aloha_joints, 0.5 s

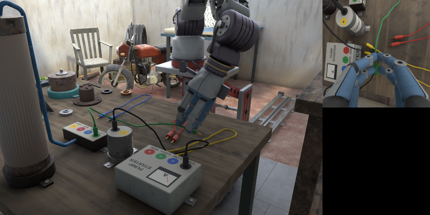R joints -41 52 74 -29 59 -128, 860 364 90, 25 -34 -91, -97 -12 -22, 0, tips 18 -3 146, 18 6 147, -18 11 145, -18 -10 145. Torso joints 421. Camera 1405 703 395, -73 -57 -38, -61 80 -1
[-0.710, 0.915, 1.287, -0.505, 1.036, -2.232, 0.00, 0.018, -0.003, 0.146, 0.018, 0.006, 0.147, -0.018, 0.011, 0.145, -0.018, -0.010, 0.145, 0.421]

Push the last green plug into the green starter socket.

[-0.793, 0.835, 1.420, -0.900, 1.012, -2.135, 0.00, 0.018, -0.002, 0.144, 0.018, 0.002, 0.145, -0.018, 0.006, 0.145, -0.018, -0.006, 0.145, 0.421]
